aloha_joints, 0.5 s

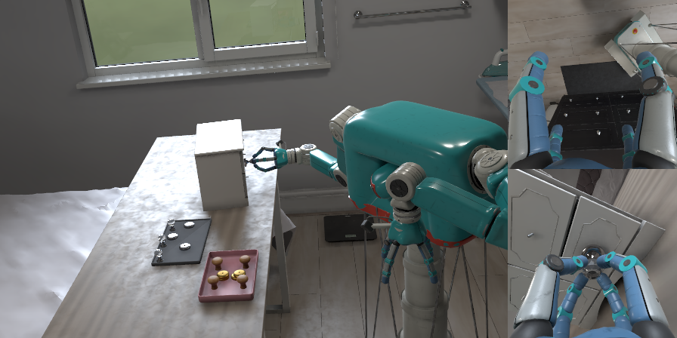R joints -22 23 90 67 113 -65 113, 54 -829 82, 85 -52 1, 21 33 -92, 21, tips 0 -17 122, 17 0 122, 0 17 122, -17 0 122. L joints 67 68 -40 126 -79 108 -17, 375 253 249, 0 2 -100, 0 -100 -2, 126, tips 0 73 123, 73 0 123, 0 -73 123, -73 0 123. Torso joints 489. Base. Camera 1284 1073 1065, -49 -77 -41, -81 58 -11
[1.164, 1.179, -0.698, 2.203, -1.385, 1.878, -0.292, 1.00, 0.000, 0.073, 0.123, 0.073, 0.000, 0.123, 0.000, -0.073, 0.123, -0.073, 0.000, 0.123, -0.383, 0.393, 1.569, 1.173, 1.975, -1.129, 1.979, 0.16, 0.000, -0.017, 0.122, 0.017, 0.000, 0.122, 0.000, 0.017, 0.122, -0.017, 0.000, 0.122, 0.489, 0.000, 0.000, 0.000]

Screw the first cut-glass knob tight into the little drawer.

[1.164, 1.180, -0.698, 2.203, -1.385, 1.878, -0.292, 1.00, 0.000, 0.073, 0.123, 0.073, 0.000, 0.123, 0.000, -0.073, 0.123, -0.073, 0.000, 0.123, -0.372, 0.389, 1.591, 1.175, 1.955, -1.145, 1.770, 0.22, 0.000, -0.021, 0.123, 0.021, 0.000, 0.123, 0.000, 0.022, 0.122, -0.021, 0.000, 0.123, 0.489, 0.000, 0.000, 0.000]
